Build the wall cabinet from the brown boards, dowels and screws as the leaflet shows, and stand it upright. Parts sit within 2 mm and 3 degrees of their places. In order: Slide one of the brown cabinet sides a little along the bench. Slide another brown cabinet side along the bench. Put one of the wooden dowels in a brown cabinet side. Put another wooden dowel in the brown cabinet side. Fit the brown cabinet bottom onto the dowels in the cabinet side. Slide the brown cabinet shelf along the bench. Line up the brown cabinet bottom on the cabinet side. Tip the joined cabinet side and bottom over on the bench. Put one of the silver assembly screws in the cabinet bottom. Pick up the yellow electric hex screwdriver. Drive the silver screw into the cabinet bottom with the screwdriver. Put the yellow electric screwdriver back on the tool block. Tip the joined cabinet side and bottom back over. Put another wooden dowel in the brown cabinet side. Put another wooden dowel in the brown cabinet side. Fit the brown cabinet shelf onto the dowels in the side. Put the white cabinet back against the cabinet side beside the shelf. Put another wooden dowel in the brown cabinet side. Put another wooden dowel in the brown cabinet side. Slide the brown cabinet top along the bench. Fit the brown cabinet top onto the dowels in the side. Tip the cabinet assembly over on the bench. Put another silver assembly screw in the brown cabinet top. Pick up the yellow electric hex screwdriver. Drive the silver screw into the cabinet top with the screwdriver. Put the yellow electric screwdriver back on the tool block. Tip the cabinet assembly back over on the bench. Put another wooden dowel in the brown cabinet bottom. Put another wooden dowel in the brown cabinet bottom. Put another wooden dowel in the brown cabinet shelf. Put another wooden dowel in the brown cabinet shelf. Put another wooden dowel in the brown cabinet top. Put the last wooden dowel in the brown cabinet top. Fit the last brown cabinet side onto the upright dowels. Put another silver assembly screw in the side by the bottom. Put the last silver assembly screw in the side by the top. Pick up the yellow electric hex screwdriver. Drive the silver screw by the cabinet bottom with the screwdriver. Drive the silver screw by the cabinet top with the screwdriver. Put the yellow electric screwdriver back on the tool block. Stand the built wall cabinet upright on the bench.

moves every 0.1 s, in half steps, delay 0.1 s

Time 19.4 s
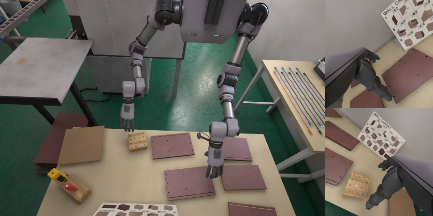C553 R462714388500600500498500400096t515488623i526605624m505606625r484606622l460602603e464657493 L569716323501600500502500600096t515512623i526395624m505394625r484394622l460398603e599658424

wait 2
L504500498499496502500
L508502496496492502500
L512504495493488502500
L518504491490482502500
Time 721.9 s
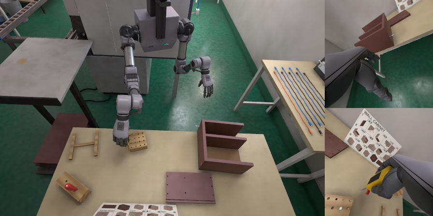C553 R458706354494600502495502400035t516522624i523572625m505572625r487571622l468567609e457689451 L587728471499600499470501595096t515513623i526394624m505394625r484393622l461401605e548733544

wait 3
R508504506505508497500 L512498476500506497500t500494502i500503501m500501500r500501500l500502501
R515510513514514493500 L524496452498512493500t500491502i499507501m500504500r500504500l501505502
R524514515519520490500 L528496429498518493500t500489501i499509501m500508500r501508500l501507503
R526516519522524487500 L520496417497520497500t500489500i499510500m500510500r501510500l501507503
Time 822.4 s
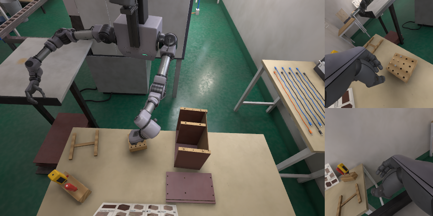C553 R300716432567550444436500423042t515518625i523576626m505576625r487576622l466576609e325662539 L470728364507600501595493471018t515470625i522437625m505437625r489460566l473462559e497690432

L444576539501528508500
L446574536499526507500
L453570531499522507500
L472554521500514506500
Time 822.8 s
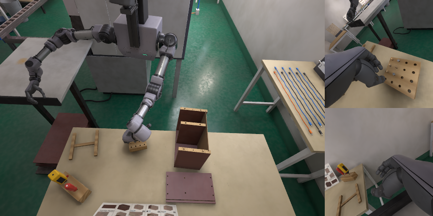C553 R300716432567550444436500423042t515518625i523576626m505576625r487576622l466576609e325662539 L458744372501600500588499452018t515470625i522437625m505437625r489460566l473462559e491693435

L491534508
L501516498
L501506498
hold
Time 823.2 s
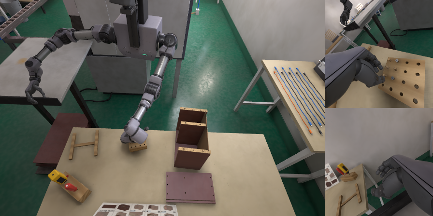C553 R300716432567550444436500423042t515518625i523576626m505576625r487576622l466576609e325662539 L456750374500600500586500448018t515470625i522437625m505437625r489460566l473462559e491693435

hold
L500518500
L502536501500500497500
L502536501
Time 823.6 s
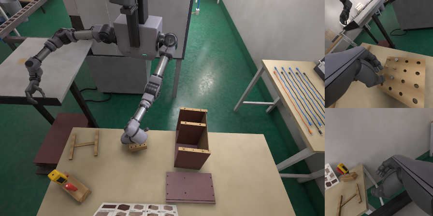C553 R300716432567550444436500423042t515518625i523576626m505576625r487576622l466576609e325662539 L456754374500600500586500449018t515470625i522437625m505437625r489460566l473462559e491692435

L500522500
L500510500
hold
hold
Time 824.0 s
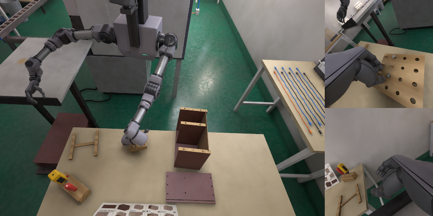C553 R300716432567550444436500423042t515518625i523576626m505576625r487576622l466576609e325662539 L456757374501600500586499449018t515470625i522437625m505437625r489460566l473462559e491691434

Lt500497500i500502500m500501500
Lt500494500i500505500m500504500
hold
Lt500494500i499506500m500505500
Lt500494499i499505500m500505500
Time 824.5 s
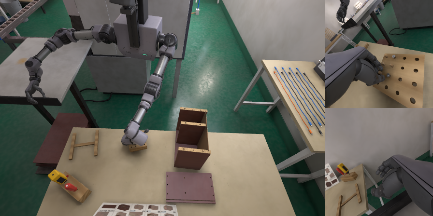C553 R300716432567550444436500423042t515518625i523576626m505576625r487576622l466576609e325662539 L456757374501600500586499449010t515465625i521441625m505440625r489460566l473462559e491691434

Lt500493499i499506499m500505500
Lt500494500i499506500m500505500
Lt501499500i500501500m500501500
L500502500t501495497i500502498m500502498r500500499l500500499
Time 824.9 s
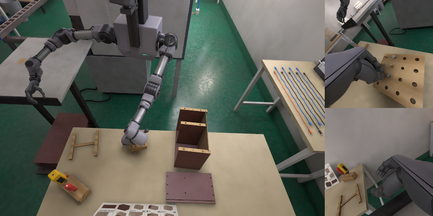C553 R300716432567550444436500423042t515518625i523576626m505576625r487576622l466576609e325662539 L456757374501600500586499449001t515461625i521446626m505445626r489460566l473462559e490691434

Lt501491496i500505497m500504497r500500497l500500497
Lt501490496
Lt500493498r500500497l500500498
Lr500500497l500500498
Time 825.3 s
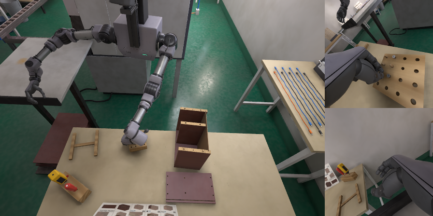C553 R300716432567550444436500423042t515518625i523576626m505576625r487576622l466576609e325662539 L456757374501600500586499449000t515459624i521447625m505445625r489460563l473462557e490690434

Lr500500497l500500498
Lt501493498r500500497l500500498
hold
Lm500505498r500499497l500499498
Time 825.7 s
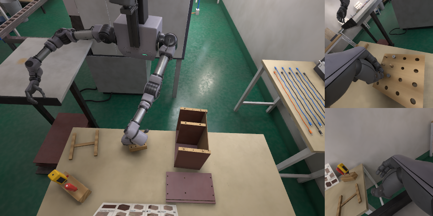C553 R300716432567550444436500423042t515518625i523576626m505576625r487576622l466576609e325662539 L456757374501600500586499449000t515459624i521447625m505445625r489460559l473462554e490690434

hold
hold
L500492500r500499499l500499498
L500484500
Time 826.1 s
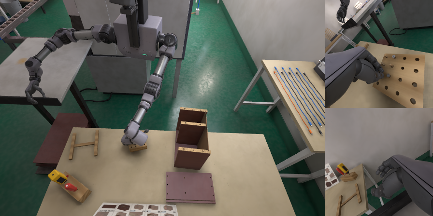C553 R300716432567550444436500423042t515518625i523576626m505576625r487576622l466576609e325662539 L456757374501600500586499449000t515459624i521447625m505445625r488459557l473461552e491691434

L500474500t500492498r500498499
L501464498t500492497
L516450493500494500500l500499500
L533436486500486500500
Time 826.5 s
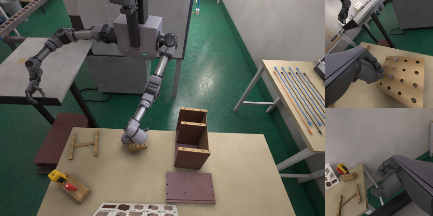C553 R300716432567550444436500423042t515518625i523576626m505576625r487576622l466576609e325662539 L457750374501600500586499449000t515459624i521447625m505445625r488457556l472460551e491694436

L555434475502478501500
L570438470502472501500
L577438468500468500500
L575438469500468500500
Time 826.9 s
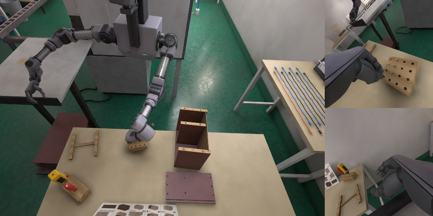C553 R300716432567550444436500423042t515518625i523576626m505576625r487576622l466576609e325662539 L469736368500600500594500465000t515459624i521447625m505445625r488457556l472459551e500697435

L577438471502468501500
L577438473502468501500
L579438477502468501500
L581438482499470502500
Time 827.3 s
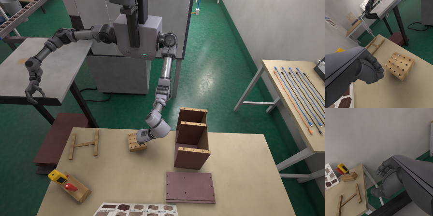C553 R300716432567550444436500423042t515518625i523576626m505576625r487576622l466576609e325662539 L485723362500600500599500489000t515459624i521447625m505445625r488457556l472459551e513696432

L581440484499470502500
L583440486499470502500
L586440491499470502500
L583442497500470503500
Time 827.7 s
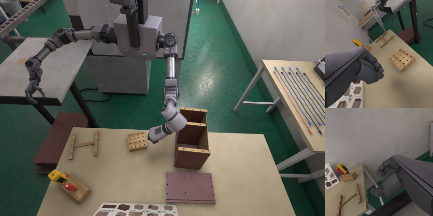C553 R300716432567550444436500423042t515518625i523576626m505576625r487576622l466576609e325662539 L503709359498600499599502511000t515459624i521447625m505445625r488457556l472459551e528694431

L587444502500468503500
L587448508499468502500
L587450518500468500500
L584454531500468500500
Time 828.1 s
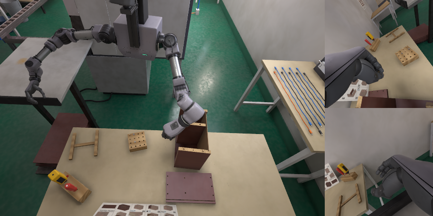C553 R300716432567550444436500423042t515518625i523576626m505576625r487576622l466576609e325662539 L522697359497600498594503534000t515459624i521447625m505445625r488457556l472459551e545692434

L582458545500466500500
L572466558503468500500
L556478568504472498500m500506497
L540490567505476497500
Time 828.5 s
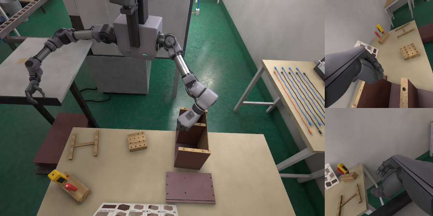C553 R300716432567550444436500423042t515518625i523576626m505576625r487576622l466576609e325662539 L538689370499600498583502556000t515459624i521447625m505445625r488457556l472459551e568691447

L521508544504486498500
L507520516
L499518502
L498508499500500500500
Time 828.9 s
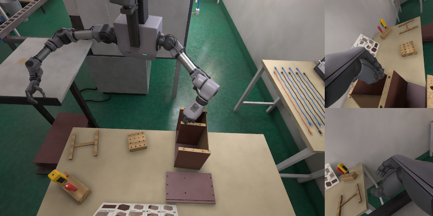C553 R300716432567550444436500423042t515518625i523576626m505576625r487576622l466576609e325662539 L542691378500600500578500563000t515459624i521447625m505445625r488457556l472459551e577690455

hold
hold
hold
L503508513
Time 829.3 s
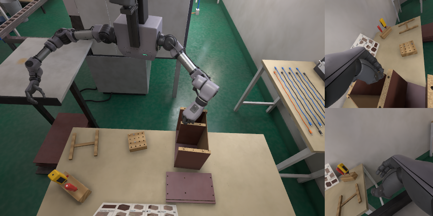C553 R300716432567550444436500423042t515518625i523576626m505576625r487576622l466576609e325662539 L542691378500600500578500563000t515459624i521447625m505445625r488457556l472459551e577690455

L505514522
L503516518
L500514506
L498510499
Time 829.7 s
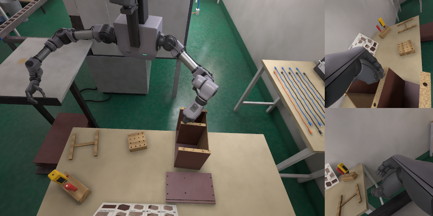C553 R300716432567550444436500423042t515518625i523576626m505576625r487576622l466576609e325662539 L543694381500600500578500563000t515459624i521447625m505445625r488457556l472459551e581689460

L501508498
L502506501
hold
hold
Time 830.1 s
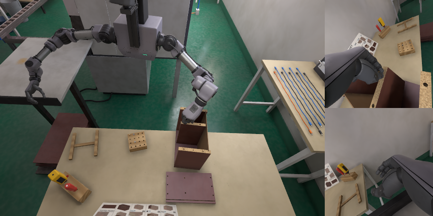C553 R300716432567550444436500423042t515518625i523576626m505576625r487576622l466576609e325662539 L543695381500600500578500563000t515459624i521447625m505445625r488457556l472459551e582689461

L501506498
L503510500t500495498i500503499m500504498
Lt500498500i500501500m500501500
L503504500t500501500i500499500m500499500
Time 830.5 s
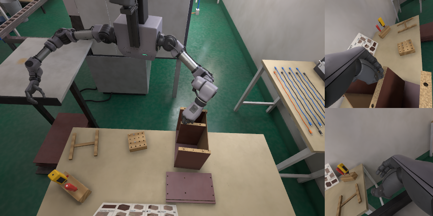C553 R300716432567550444436500423042t515518625i523576626m505576625r487576622l466576609e325662539 L543696381500600500578500563000t515460624i521447625m505446624r488457556l472459551e582689461

L501502498
L501500498t500501500i500499500m500499500
L501498498t500501500i500499500m500499500
L502496501t500503500i500497500m500496500
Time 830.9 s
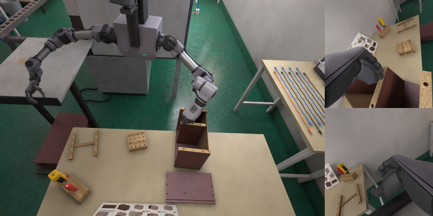C553 R300716432567550444436500423042t515518625i523576626m505576625r487576622l466576609e325662539 L543696381500600500578500563002t515461624i521445626m505444625r488457556l472459551e582690461

L500486500t500506500i501492499m500493500r500501503l500501502
L498478499t500506500i501492499r500501505l501502505
L492480491m500497501r500501505l501502506
L484486484i500499501r500501505l500502505
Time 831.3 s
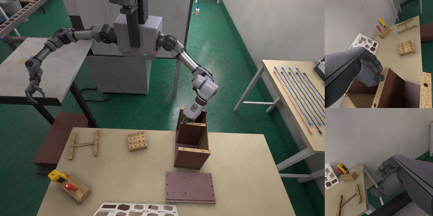C553 R300716432567550444436500423042t515518625i523576626m505576625r487576622l466576609e325662539 L542692380500600500578500563015t515467624i522436625m505437625r488458560l473462556e580689458

L484498484t500501500r500501505l500501503
L489506488r500501504l500500502
L495512496
L497514500l500500501
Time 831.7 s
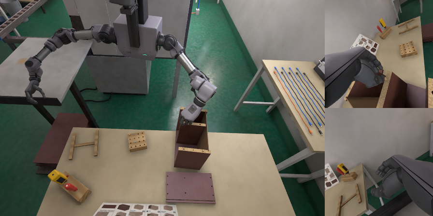C553 R300716432567550444436500423042t515518625i523576626m505576625r487576622l466576609e325662539 L540692377500600500578500563016t515468624i522437626m505437626r489460565l473462559e575692454

L497520503t500501501
L497522503
L497524503
L496528505
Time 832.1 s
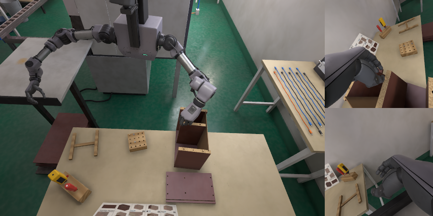C553 R300716432567550444436500423042t515518625i523576626m505576625r487576622l466576609e325662539 L540694378501600500578500563015t515467624i522437626m505437626r489460566l473462559e575693455

L496532505t501502501
L496534505
L495538506t501503502
L495542506t501504502
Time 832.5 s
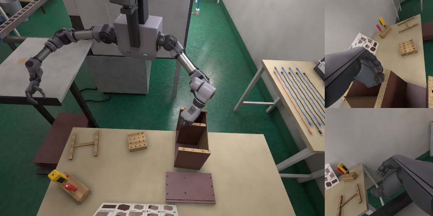C553 R300716431567550444436500423042t515518625i523576626m505576625r487576622l466576609e325663539 L540695378501600499578499563014t515466624i522437626m505437626r489460566l473462559e575694456

L495542506
L494540508t501506502
L494540508
Lt501507503
hold
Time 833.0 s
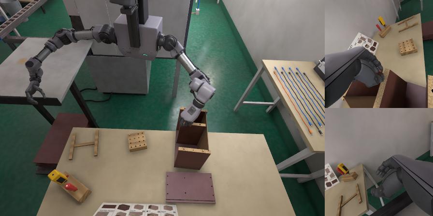C553 R300716431567549444436500423042t515518625i523576626m505576625r487576622l466576609e325663539 L540696378502600499578499563013t515466624i522437626m505437626r489460566l473462559e576694457

Lt501508503
Lt501509503
Lt501510502
L493538505
L495530503t502511502
L496518502
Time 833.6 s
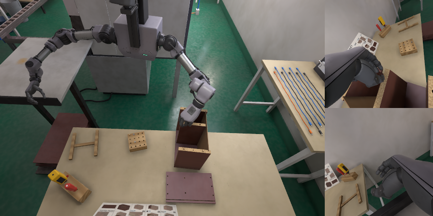C553 R300716431567550444436500423042t515518625i523576626m505576625r487576622l466576609e325663539 L540696378502600499578499563015t515468624i522437626m505437626r489460566l473462559e575694456

L497504500
L498488499t501510502i500499500
L490470499499502502500
L476462501496506502500t499498500
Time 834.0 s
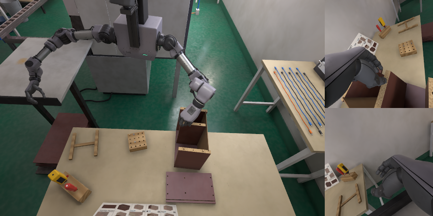C553 R300716432567550444436500423042t515518625i523576626m505576625r487576622l466576609e325662539 L539693378500600500578500562026t516478626i522437626m505437626r489460566l473462559e573693454

L448492503495512503500t499493499
L423528508493516505500
L415552515492518504500t500495499
L419558516494518500500t500498499
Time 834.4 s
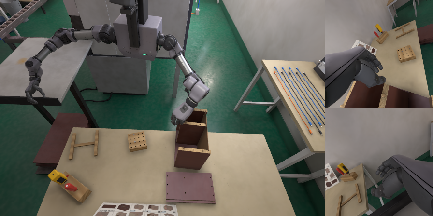C553 R300715432567550444436500423042t515518625i523576626m505576625r487576622l466576609e325662539 L525696379498600495584505554019t515471625i522436626m505437626r489460566l473462559e564701452

L425566515497518497500
L429570511498520496500
L431578510500520494500
L437578507501522493500
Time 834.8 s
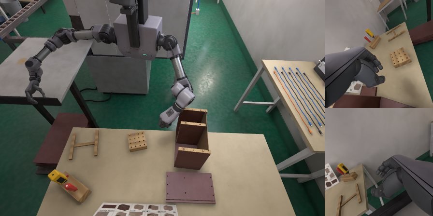C553 R300715432567550444436500423042t515518625i523576626m505576625r487576622l466576609e325662539 L509711382500600494591503541018t515470624i522436626m505437626r489460566l473462559e545714454

L433576502502524491500
L429572495502528491500
L420564490501530493500
L415556489500532497500m500499500
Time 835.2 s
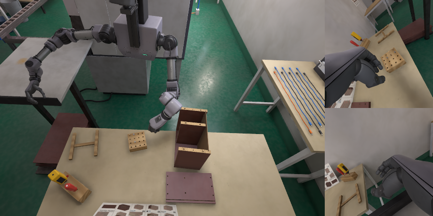C553 R300716432567550444436500423042t515518625i523576626m505576625r487576622l466576609e325662539 L494727381504600495597497522018t515470624i522436626m505437626r489460566l473462559e521719454

L412550489500532500500
L414544491500530500500
L413546498502528501500
L414548503503528503500
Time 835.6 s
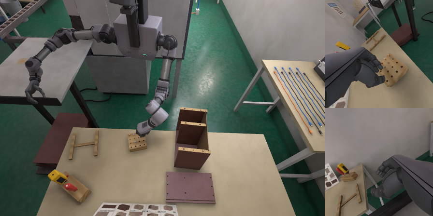C553 R300716432567550444436500423042t515518625i523576626m505576625r487576622l466576609e325662539 L475737380502600495600498499019t515470624i522436626m505436626r489460566l473462559e503717453

L423554511507524504500
L437552515507520504500
L463546513506512502500
L488532505
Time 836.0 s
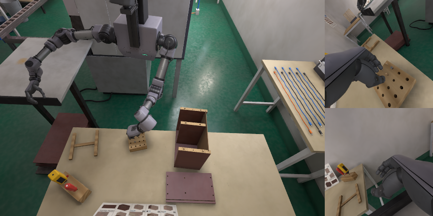C553 R300715432567550444436500423042t515518625i523576626m505576625r487576622l466576609e325662539 L462748383500600500599500484019t515470624i522436626m505436626r489460566l473462559e495714453

L499518502500500500500
hold
hold
hold
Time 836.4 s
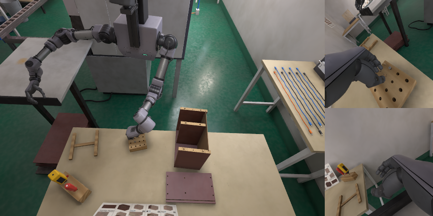C553 R300716432567550444436500423042t515518625i523576626m505576625r487576622l466576609e325662539 L461750383500600500599500484019t515470624i522436626m505436626r489460566l473462559e494714454

hold
L502520501
L500540503
L499536504
L499520502
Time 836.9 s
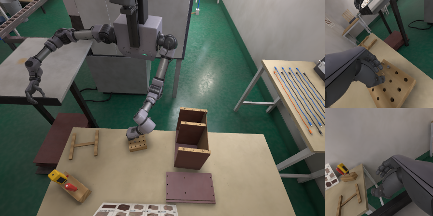C553 R300716432567550444436500423042t515518625i523576626m505576625r487576622l466576609e325662539 L461755383500600500599500484019t515470624i522436626m505436626r489460566l473462559e495715455

L500510500
hold
L501506498501500498500t500499500i500503500m500500501
Lt500495500i499506500m500504501
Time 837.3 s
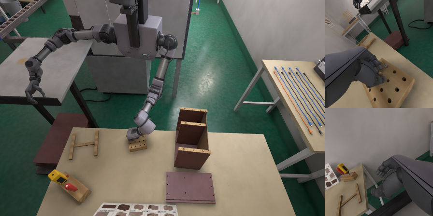C553 R300716432567550444436500423042t515518625i523576626m505576625r487576622l466576609e325662539 L461757384499600500599501484018t515470624i522436626m505438625r489460566l473462559e495716455

Li499506500
Lt500495500i499506500m500505500
Lt500496500i499507500m500506500
Lt499496500i499507499m500506500
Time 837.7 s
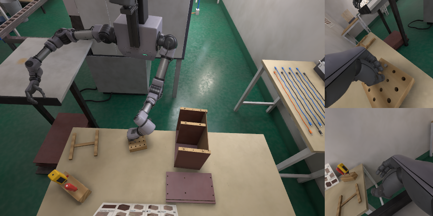C553 R300716432567550444436500423042t515518625i523576626m505576625r487576622l466576609e325662539 L461757383500600500599500484007t516465624i521443626m505443625r489460566l473462559e495715454

Lt499496500m500505500
Lt500499500m500501499
Lt501495498i500504499m500503498l500500499
Lt501491496i500505498m500505497r500500497l500500497
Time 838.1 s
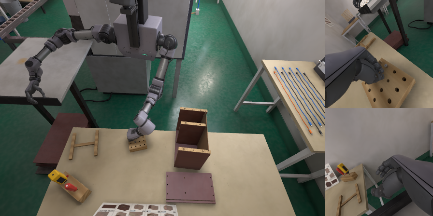C553 R300716432567550444436500423042t515518625i523576626m505576625r487576622l466576609e325662539 L461757383500600500599500484001t515463625i521447626m505447626r489460566l473462559e495715454

Lt501490496i500506498
Lr500500497l500500498
Lr500500497l500500498
Lm500505497l500500498
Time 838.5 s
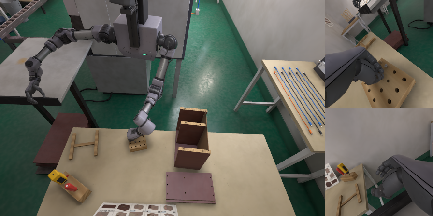C553 R300716432567550444436500423042t515518625i523576626m505576625r487576622l466576609e325662539 L461757383500600500599500484000t515461624i521449625m505447625r489460562l473462556e495715454

Lr500500497l500500498
hold
Lm500505498r500499497l500499498
hold
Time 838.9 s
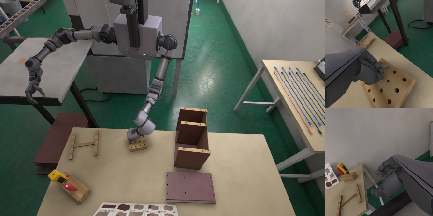C553 R300716432567550444436500423042t515518625i523576626m505576625r487576622l466576609e325662539 L462757383500600500599500484000t515461624i521449625m505447625r489459559l473462554e495715454

hold
Lr500499498l500499498
L500496500
L500490500
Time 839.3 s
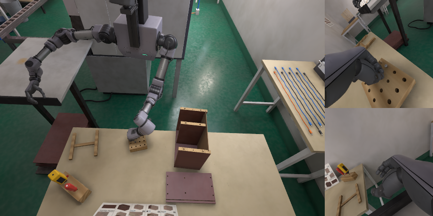C553 R300716432567550444436500423042t515518625i523576626m505576625r487576622l466576609e325662539 L462757383500600500599500484000t515461624i521449625m505447625r488458556l472461552e495715454

L498480499
L498470499
L504454498499496502500
L514438493500490503500
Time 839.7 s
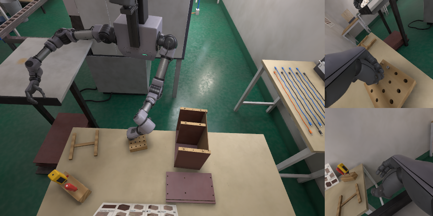C553 R300716432567550444436500423042t515518625i523576626m505576625r487576622l466576609e325662539 L461752383500600500599500484000t515461624i521449625m505447625r488458556l472461551e495715454

L529428488499480504500
L544424482496472507500
L557424485496468507500
L566426490495466506500
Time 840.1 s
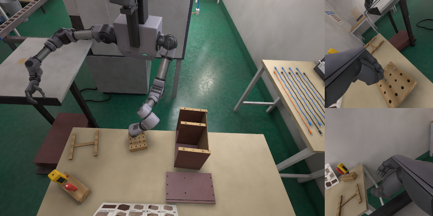C553 R300716432567550444436500423042t515518625i523576626m505576625r487576622l466576609e325662539 L468736380496600497600504501000t515461624i521449625m505447625r488458556l472461551e502716453

L570430494493466505500
L577434502493468502500
L580440507492470501500
L583442510490470499500
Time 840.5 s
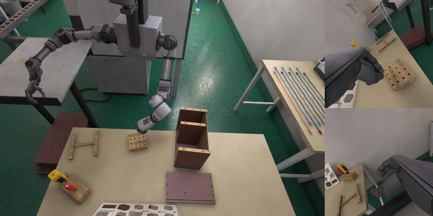C553 R300716432567550444436500423042t515518625i523576626m505576625r487576622l466576609e325662539 L484721379495599491597507525000t515461624i521449625m505447625r488458556l472461551e517719454

L583444513490470497500
L581444516490472497500
L578444516490474497500
L578442516491476495500
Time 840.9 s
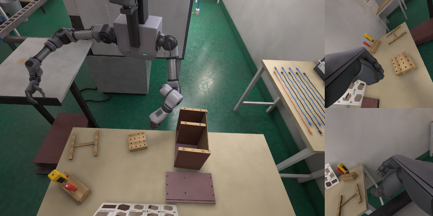C553 R300716432567550444436500423042t515518625i523576626m505576625r487576622l466576609e325662539 L502709382499598482589509545000t515461624i521449625m505447625r488458556l472461551e537718456

L577440515494478498500
L578438513497480500500
L580442504504484501500
L586448494513488503500
